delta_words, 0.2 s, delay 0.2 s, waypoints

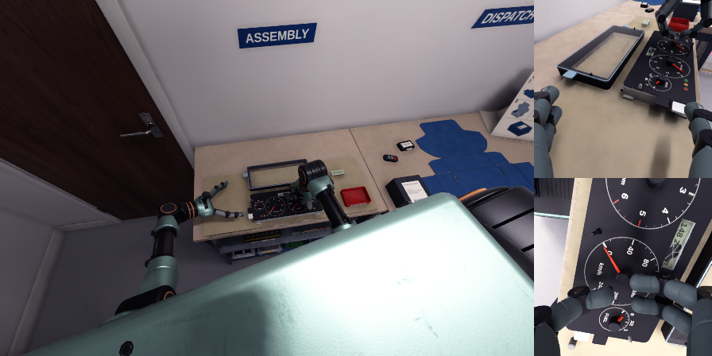R 134 771 339, -3 100 5, -48 -5 87, 14, tips 0 -17 127, 12 14 129, -12 15 129. L -142 750 334, 79 42 44, 49 0 -87, 126, tips 0 75 145, 12 -74 147, -12 -74 147. Base. Head -20 60. Camera 828, 0 87 50, 100 0 0

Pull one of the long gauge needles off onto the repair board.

R down 19 away 1 open 7t500498501i500505502m500504502 L down 1 away 1 tipaway 0t500500500 B500500500 E500500
